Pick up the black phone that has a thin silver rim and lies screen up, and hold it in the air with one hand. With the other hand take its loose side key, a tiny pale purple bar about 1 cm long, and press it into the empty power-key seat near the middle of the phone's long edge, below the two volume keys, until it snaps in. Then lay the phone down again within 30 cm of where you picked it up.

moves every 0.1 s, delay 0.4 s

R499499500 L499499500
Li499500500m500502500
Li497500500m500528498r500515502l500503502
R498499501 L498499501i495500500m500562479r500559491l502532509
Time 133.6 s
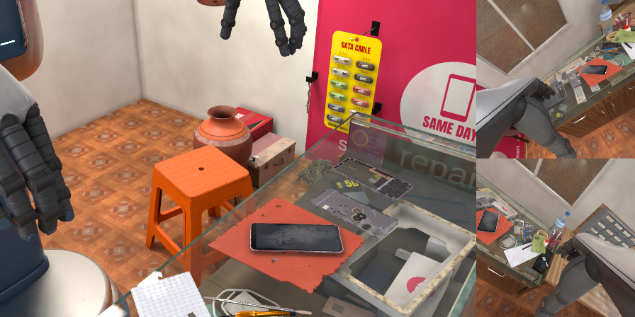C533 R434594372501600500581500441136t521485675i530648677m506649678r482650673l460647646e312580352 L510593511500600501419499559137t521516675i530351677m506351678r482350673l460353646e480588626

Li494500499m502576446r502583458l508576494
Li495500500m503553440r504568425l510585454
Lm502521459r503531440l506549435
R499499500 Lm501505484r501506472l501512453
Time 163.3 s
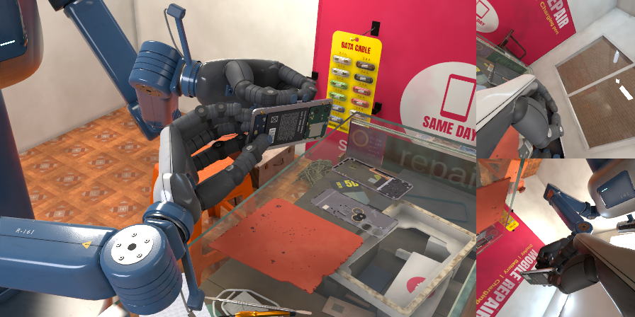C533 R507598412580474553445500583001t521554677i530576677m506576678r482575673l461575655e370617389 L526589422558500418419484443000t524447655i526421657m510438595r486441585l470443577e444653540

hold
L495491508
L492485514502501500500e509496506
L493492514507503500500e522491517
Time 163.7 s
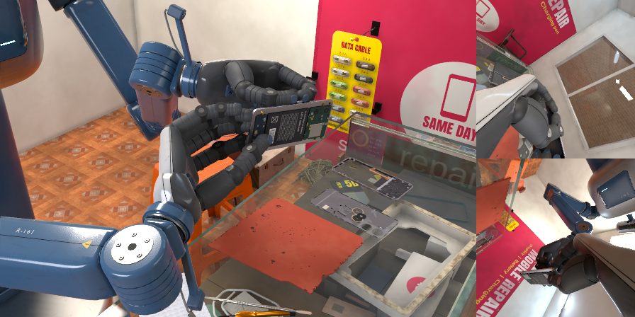C533 R507598412580474553445500583001t521554677i530576677m506576678r482575673l461575655e370617389 L526589423558499418419483443000t524447655i526421657m510438596r486442585l469443577e443653540

R498498501 L496504509513506499500e525489523
R496499497 L498513506516508499500e521491524
R492499492 L499516504516508500500t501497499i501504498m499500500e519491522
R487499486 L498517503516508500500t501496499m500500499r500499499l501499499e518491521
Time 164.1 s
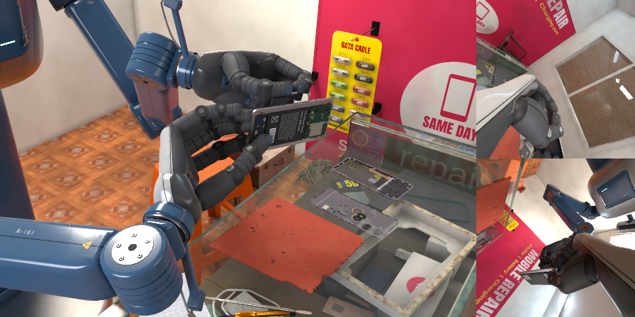C533 R507598412580473553445500583001t521554677i530576677m506576678r482575673l461575655e370617389 L523586426557501418419485444000t524447655i526421657m510438596r486442585l469443577e445653542

R484498481 L497518502516508499500t501496498m500499498r500499498l501499498e517490519
R483498480 L497518502516508499500t501495498m500499497r500499497
R483498480 L498518502516509500500m500499497l500499498
R483498481 L498517501516509500500
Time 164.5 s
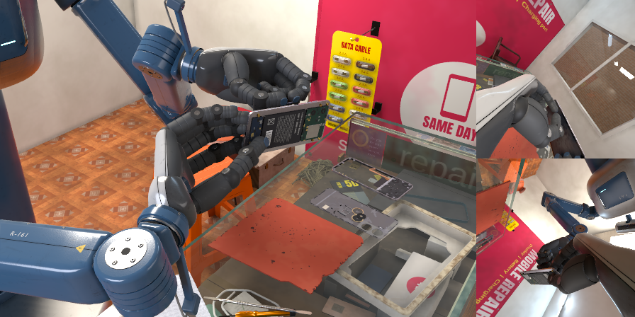C533 R505599409580474553445500583001t521554677i530576677m506576678r482575673l461575655e369617388 L522594428548520415413497450000t524447655i526421657m509438596r486442585l469443577e453649552

R483498481 L499517500516508500500m500500498r499499499
R483498480 L499517499516508500500e518484507
R483498480 L499517498516509500500e518482506
R483499481 L500516498516509500500e516483503
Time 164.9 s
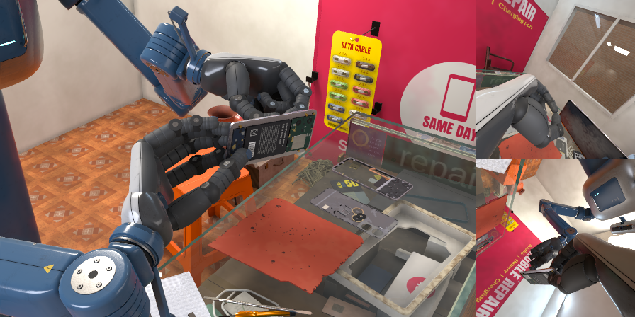C533 R499598401580474553445500583001t521554677i530576677m506576678r482575673l461575655e365617384 L521602428539538416409507460000t524447655i526421657m509437593r486441583l470442575e460645560

R483498481 L500516497516509500500e515483500
R483498481 L501516496516508500500e515483497
R484498481t500527490i498485494m501493496r501496498 L503516496515508500500
R487498485 L503517495516509500500
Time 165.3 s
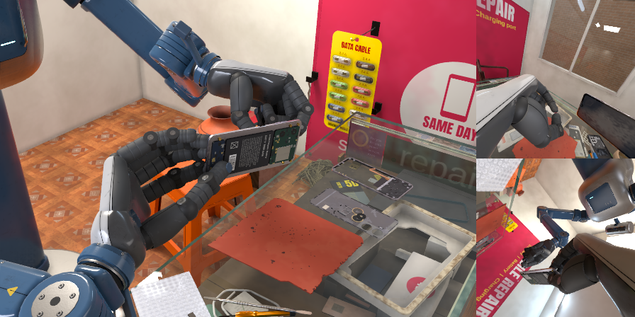C533 R492598391580474553445500583001t521554677i530576677m506576678r482575673l461575655e360616381 L521613428528559425404515476000t524447655i526421657m509437591r485440582l469441575e466639564

R491498490 L503516495516509500500
R495497496 L503517495515508501500
L504517494515508501500
R499498502 L503517492515508500500
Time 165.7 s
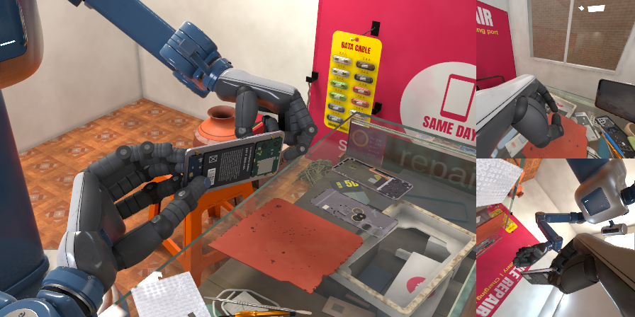C533 R485599382580474553445500583001t521554677i529576677m506576678r482574672l461575655e356614378 L521622427520576438402519492000t524447655i526421657m509437591r485440582l469441575e472632564

Rr500498499 L503517492515508500500
L503519491515509500500e508484481
L503518490515509500500e507483479
L503518490515509500500e505485477
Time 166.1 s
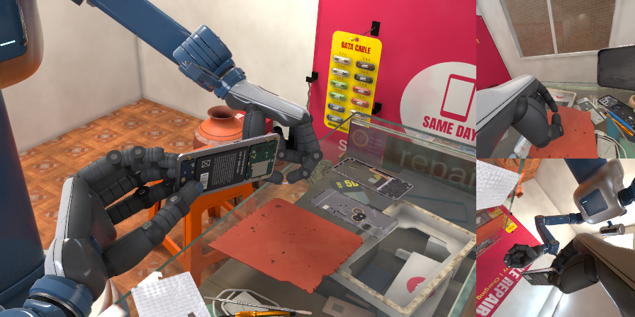C533 R484598380580473553445500583001t521554677i529577677m506576678r482574672l461575655e355613377 L523630425513587453402518507000t524447655i526421657m509437591r485440582l469441575e477626560

L503519490515509500500
L504520491514508500500
L505520492513508500500
L503522496509505500500
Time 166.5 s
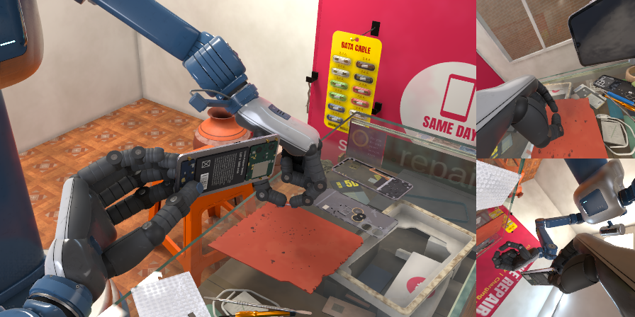C533 R484598380580473553445500583001t521554677i529577677m506576678r482574672l461575655e355613377 L525640421507597476404513525000t524447655i526421657m509437591r485440582l469441575e480619553

L500522500
L499516501
L499509501499500499500
L499505501
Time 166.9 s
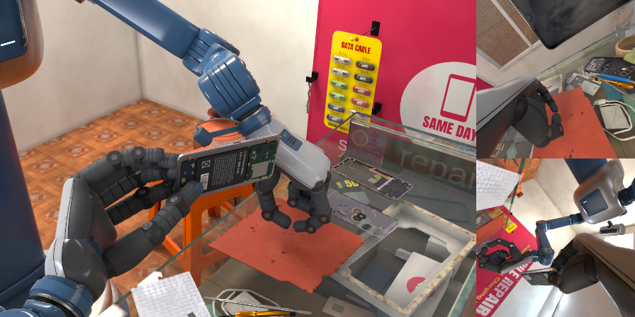C533 R484598380580473553445500583001t521554677i529577677m506576678r482574672l461575655e355614377 L527650418504600497408504539000t524447655i526421657m509437591r485440582l469441575e481614543

L499503501
hold
hold
hold
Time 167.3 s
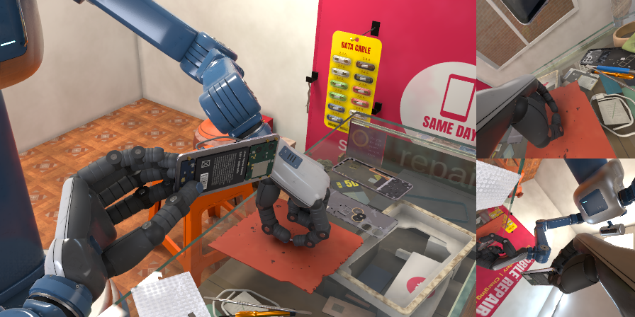C533 R483598380580473553445501583001t521554677i529577677m506576678r482574672l461575655e355614376 L527656418504600499408504539000t524447655i526421657m509437591r485440582l469441575e480616542

hold
L500499502
R500498503
L500499502
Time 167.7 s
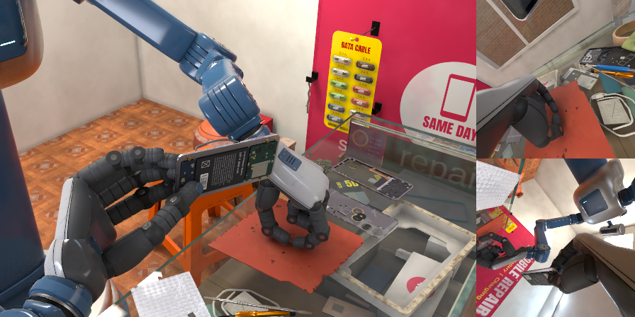C533 R483598380580473553445500583001t521554677i529577677m506576678r482574672l461575655e355613377 L527657418504600498408505539000t524447655i526421657m509437591r485440582l469441575e480617542

hold
R499498502
hold
Lt501497498i500503498r500500499
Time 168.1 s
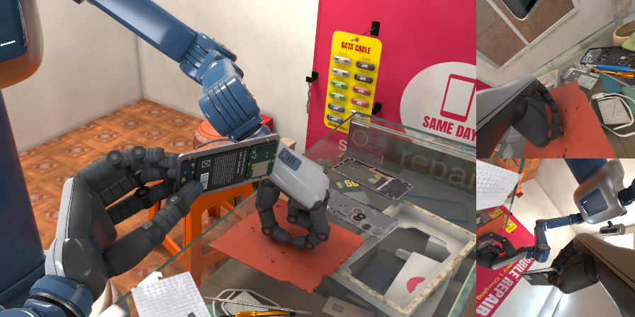C533 R484598380580473553445501583001t521554677i529577677m506576678r482574672l461575655e355613377 L527657418504600498408505539000t524447655i526421657m509437591r485440582l469441575e480617542

Lt500499499i500501499
Lt500501500i500499500r500500501
Lr500500501
Lt500501500i500498500
Lt500502500
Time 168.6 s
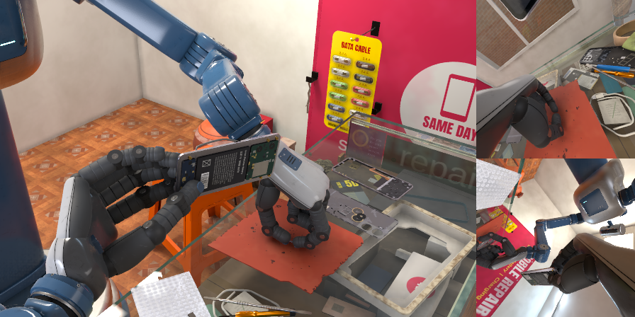C533 R484598380580473553445500583001t521554677i529577677m506576678r482574672l461575655e355614377 L527657418504600498408505539000t524447655i526421657m509437591r485440582l469441575e480617542

Lt500504500i500496500r500500499
Lt500504500
Lt500504500
Rr501499500
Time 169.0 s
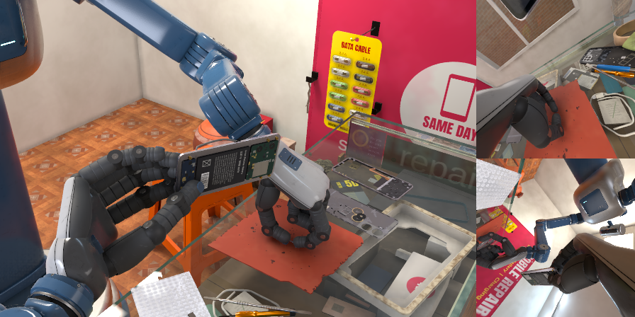C533 R484598380580473553445500583001t521554677i529577677m506576678r482574672l461575655e355614377 L527657418504600498408505539000t524448655i526420657m509437591r486440583l469441575e480617542

hold
hold
hold
hold
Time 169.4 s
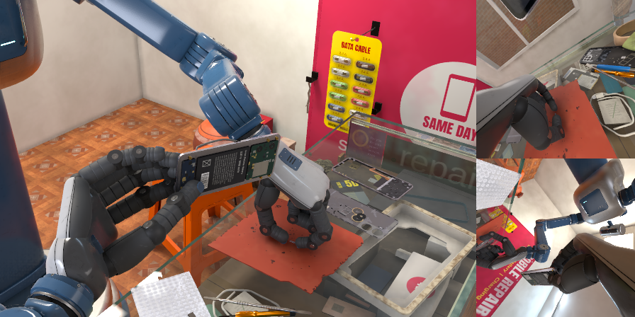C533 R484598380580473553445500583001t521554677i529577677m506576678r482574672l461575655e355614377 L527657418504600498408505539004t524452655i526417657m509437591r486440582l469441574e480617542

L499498500
Lt500500501
L499499501t500499500i499499500m500501503r500500502l500501502
L500501502t500498500m500501508r500500505l501503504
Lm500501508r500500505l501502504
Lm500501504r500501503l501502503
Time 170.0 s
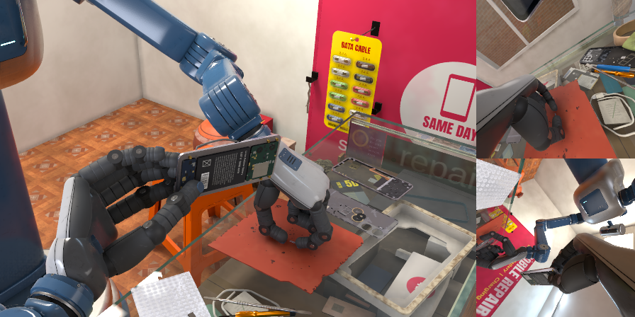C533 R484598380580473553445500583001t521554677i529577677m506576678r483575673l461575655e355614377 L527657418504600498408505539005t524453655i526416657m509437591r486440582l469441574e480617542

L500501501t500499500m500500502r500501502l500500502
Lr500501502l500500502
Lt500499500r500501502
hold
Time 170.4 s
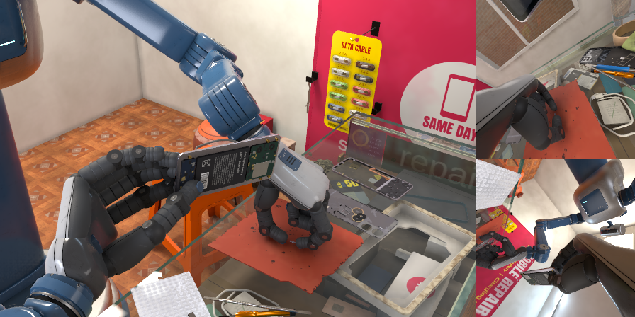C533 R484598380580473553445501583001t521554677i529577677m506576678r483575673l461575655e355614377 L527657418504600498408505539004t524452655i525416657m509438598r486441586l470444578e480617542

hold
L500500502
L500499502
Lt500499500
hold
hold
L499500501
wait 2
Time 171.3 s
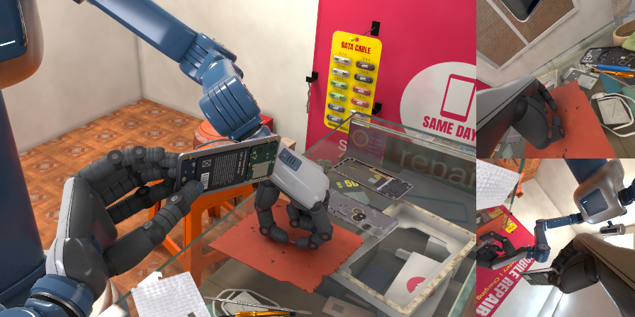C533 R484598380580473553445500583001t521554677i529577677m506576678r483575673l461575655e355614377 L527657418504600498408505539003t524451655i525416657m509438600r486442589l469444581e480617542

hold
Lt500497500i500504500m499500505r500501504l501500504
Lt500496500i501505500
Lt500496500
Lt500496500i501505500
Lt500497500i500505500
Lt500497500i500505500
Lt500499499i500502499l500500499
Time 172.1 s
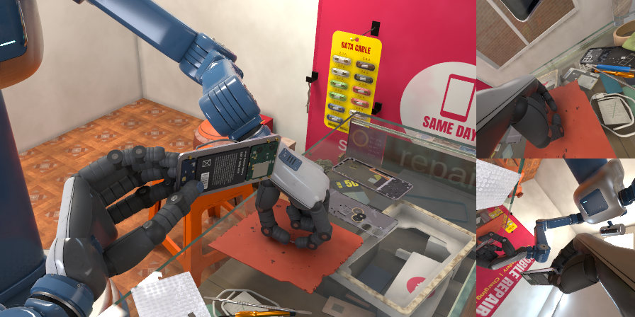C533 R484598380580473553445500583001t521554677i529577677m506576678r483575673l461575655e355614377 L527657418504600498408505539000t524448655i526418657m509439604r486443593l470444584e480617542

Lt501497497i501504497m500500496r500499496l500500496
Lm500500495r500500496l501500496
Rm500494497r500498499 Lt501496498i501505498r500500496l501499496
Lm500500495r500500496l501499496
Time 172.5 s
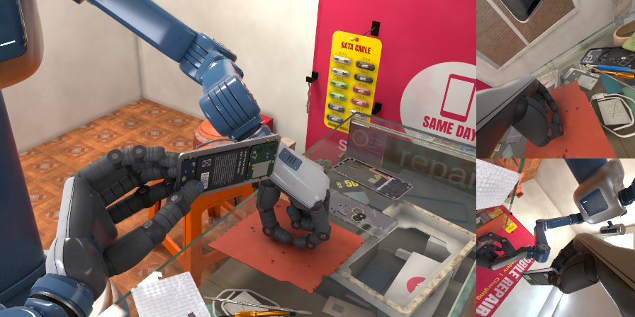C533 R484598380580473553445501583001t521554677i529577677m506576678r483575673l461575655e355614377 L527657418504600498408505539000t524446656i526420658m509439605r486443593l470444585e480617542

Rt501527490 Lr500500496
Lm500500496r500499496l500499497
Lm500500496r500499496l500499497
hold
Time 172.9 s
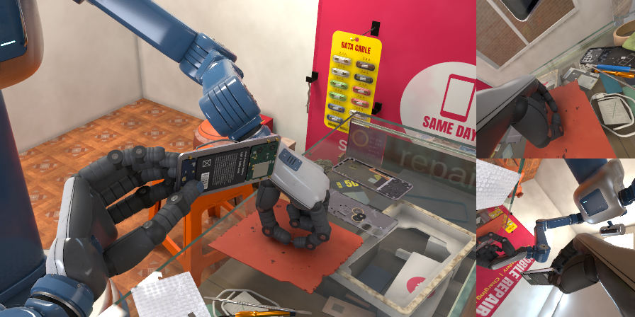C533 R484598380580473553445500583001t521554677i529577678m506576678r483575673l461575655e355614377 L527658418504600498408505539000t524447654i526421657m509439600r486443589l470444580e480617542

Lm500499497r499498498l500499498
hold
L499499501
L499497501m500499499r500499499
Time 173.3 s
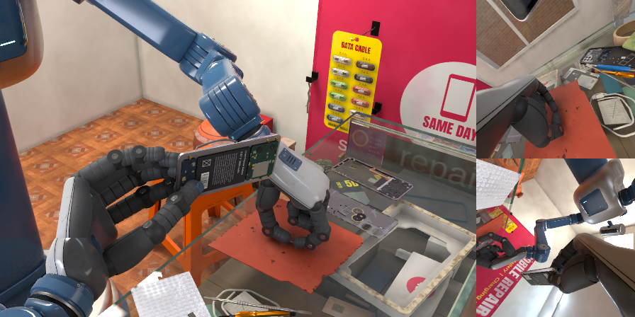C533 R484598380580473553445500583001t521555677i529577678m506576678r482575673l461575655e355614377 L527657418504600498408505539000t524447655i526421657m509438594r486442584l470442576e480617542

L499495502
L499492502e502495497
L499491501e503493496
L499492501
hold
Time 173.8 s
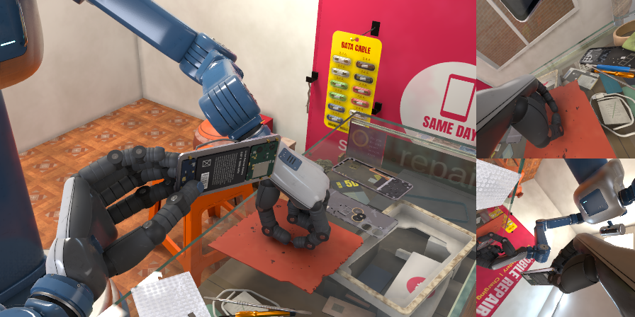C533 R484598380580473553445500583001t521555677i529577678m506576678r482575673l461575655e355614377 L527657418504600498408505539000t524447655i526421657m509437591r486440582l469441574e480617542

hold
hold
L500502501
L500506501
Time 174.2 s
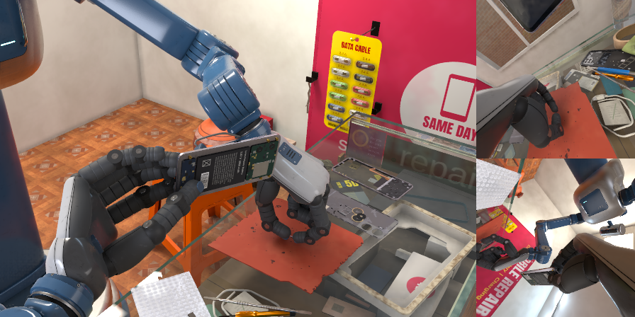C533 R484598380580473553445501583001t521555677i529577678m506576678r482575673l461575655e355614377 L527655418504600498408505539000t524447655i526421657m509437591r486440582l469441574e481615542

L499506501
L499504501t500496499i500503499
Lt500499500i500501500
Lt500501500i500499500
hold
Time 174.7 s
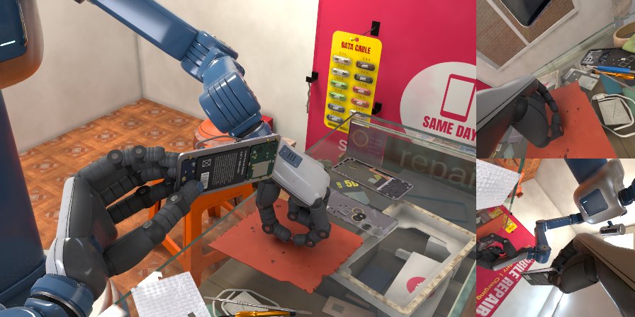C533 R484598380580473553445500583001t521555677i529577678m506576678r482575673l461575655e355614377 L527656418504600498408504539000t524447655i526421657m509437591r486440582l469441574e480615542

Lt500502500i500498500
Lt500503500i499496500m500501504r500501503l500501502
Lt500504500i499495500
hold
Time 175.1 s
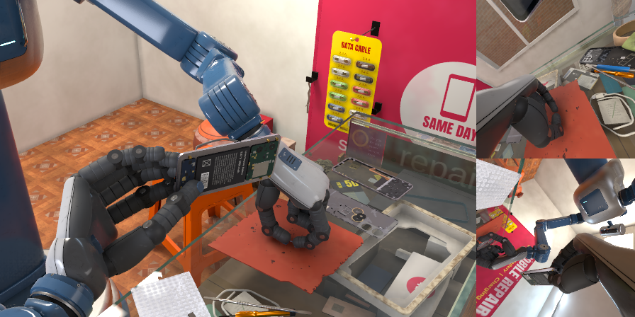C533 R484598380580473553445501583001t521555677i529577678m506576678r482575673l461575655e355614377 L527657418504600498408505539000t524447655i526421657m509437591r486440582l469441574e480616542

Lt500501500m500500502r500500502l501500502
Lm500500503r500500503
Lm500500503r500499505l500500502
Lm500500503r500499505l500501502
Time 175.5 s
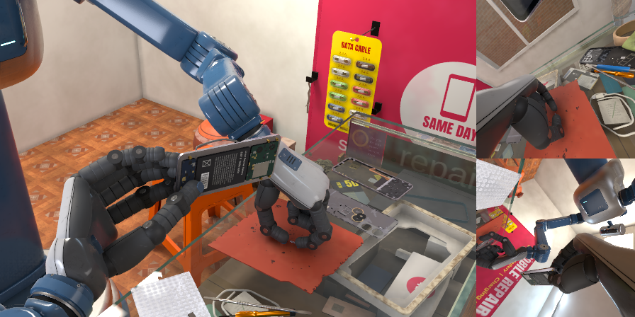C533 R484598380580473553445500583001t521555677i529577678m506576678r482575673l461575655e355614377 L527657418504600498408505539003t524451655i526416657m509438595r486441584l469442576e480616542

L499498501m500500503r500500503l500501502
Lm500500503r500501502l500500502
L499499501m500500503r500501502l500500502
L499501501m500500503l501500502
Lm500500503r500501502l501500502
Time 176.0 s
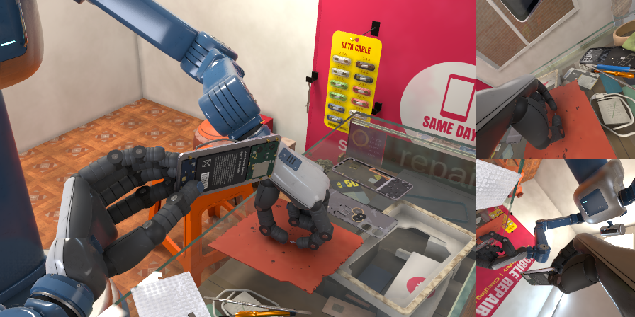C533 R484598380580473553445500583001t521555677i529577678m506576678r482575673l461575655e355614377 L527657418504600498408505539004t524451655i525415657m509438598r486441589l469443579e480616542

Li500501500m500500503l501500502
Lm500500503l500501502
hold
Li500502499
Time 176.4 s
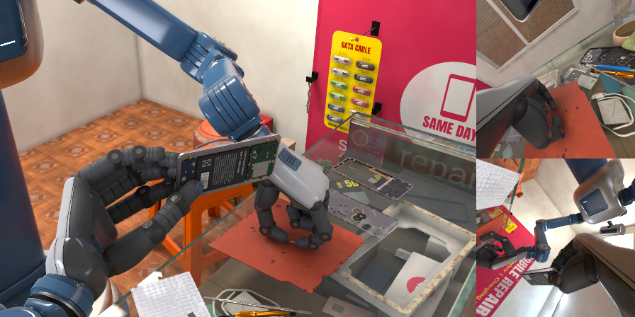C533 R484598380580473553445501583001t521555677i529577678m506576678r482575673l461575655e355614377 L527657418504600498408505539003t524451655i525415657m509438603r486442593l469443582e480616542

Ll501501501
Lt501500499
Lt501499500i500502500
L500500501t500496500i500505500
hold
Lt500496500i501505500
Lt500497500i500505500
Lt500497500
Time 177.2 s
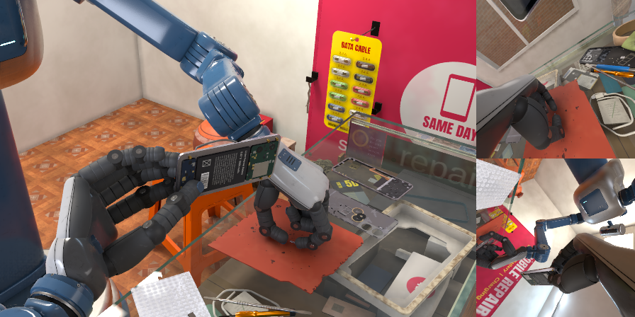C533 R484598380580473553445500583001t521555677i529577678m506576678r482575673l461575655e355614377 L527658418504600498408505539002t524451654i525416656m509439605r486443593l470445585e480616542

Lt500500499i500501499
Lt501498498i501503498m500500496r500500497l500499497
Rt501527489m500494497r500499500 Lm500501495r500500496l501500496
Lt501497499i501504499m500500495r500500496l501499496
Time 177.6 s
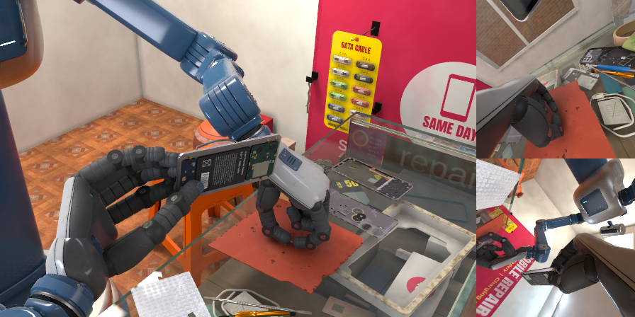C533 R484598380580473553445501583001t521555677i529577678m506576678r482575673l461575655e355614377 L527657418504600498408505539000t524447655i526421657m509439605r486443593l470445585e480616542

Lm500500495r500500496l501499496
Lm500500495r500500496
Lm500500496r499499496l500499497
Lm500500496r499499496l500499497
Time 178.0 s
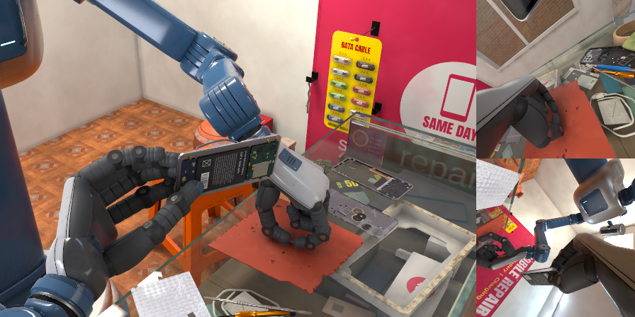C533 R484598380580473553445500583001t521555677i529577678m506576678r482575673l461575655e355614377 L527658418504600498408505539000t524447654i526421656m509439601r486443590l470444581e480616542

hold
Lm500499497r500499497l500499498
hold
hold
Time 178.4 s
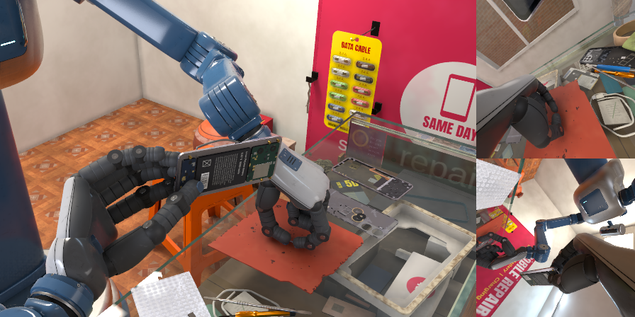C533 R484598380580473553445500583000t521555677i529577678m506576678r482575673l461575655e355614377 L527657418504600498408505539000t524447654i527421657m509439595r486442585l470443577e480616542

L499498501m500499499r500498499
L499496501
L499494501
L499491502
L499491502
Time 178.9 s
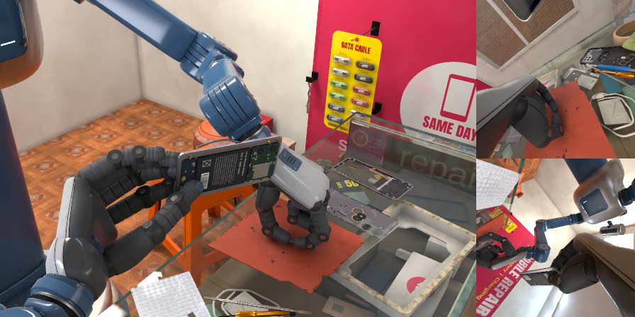C533 R484598380580473553445500583000t521555677i529577678m506576678r482575673l461575655e355614377 L527657418504600498408505539000t524447654i527421657m509438592r486441582l469442575e480616542

L499494501
hold
hold
hold
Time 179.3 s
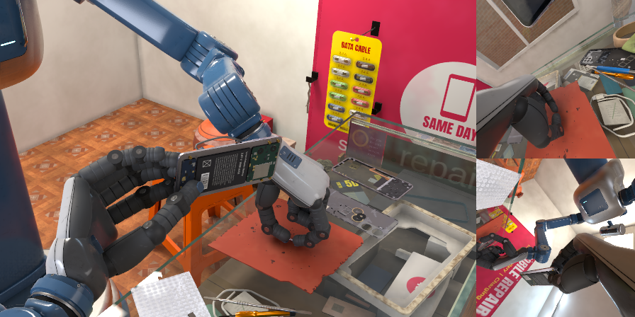C533 R484598380580473553445500583000t521555677i529577678m506576678r482575673l461575655e355614377 L527656418504600498408505539000t524447655i527421657m509437591r486440582l469442575e480616542

L499502502
L499506502
L500506501
L500504501
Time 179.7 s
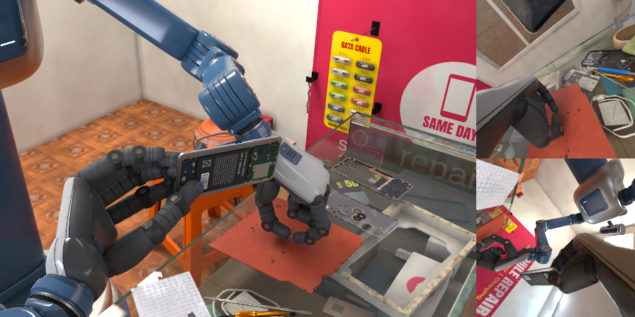C533 R484598380580473553445500583000t521555677i529577678m506576678r482575673l461575655e355614377 L527654418504600498408505539000t524447655i527421657m509437591r486440582l469442575e481615542

Lt500499500i500501500
Lt500501500i500499500
hold
Rt500527489i500485494m500494497r500497499 Lt500502500i500498500
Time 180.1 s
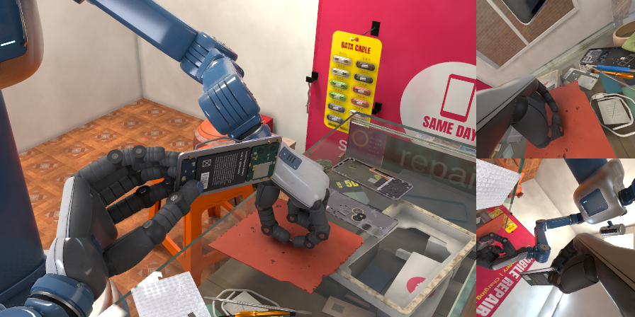C533 R484598380580473553445500583000t521555677i529577678m506576678r482575673l461575655e355614377 L527657418504600498408504539000t524447655i527421657m509437591r486440582l469442575e480616542

Lt500504500i499495500m500501506r500501502l500501502
Lt500503500m500500508r500500505
Lm500501508r500500505l500501502
Lm500500503r499500505l500501502
